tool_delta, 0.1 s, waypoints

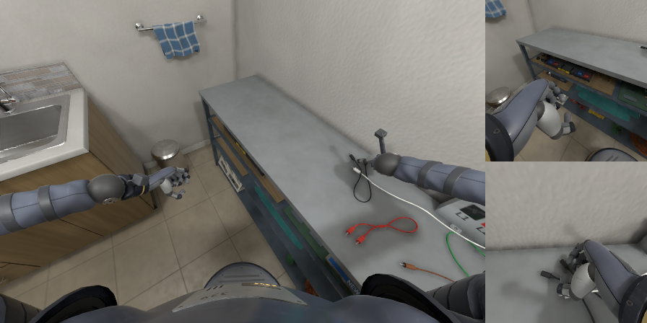R 531 551 443, -10 82 56, 99 0 17, 13, tips 17 27 107, 17 66 108, 6 44 74, -10 41 66, -21 39 60. L -194 506 280, 57 82 -8, -14 0 -99, 13, tips 17 -27 107, 17 -67 107, 7 -44 74, -10 -40 66, -22 -39 60. Base. Head -2 52. Camera 596, 0 79 62, 100 0 0

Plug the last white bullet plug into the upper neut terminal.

R512494520500500500501t500500500i500500500m500500500r500500499l500500499 L500501499500500500501t500500501i501500500m500500500r500500500l500500499 B500500500
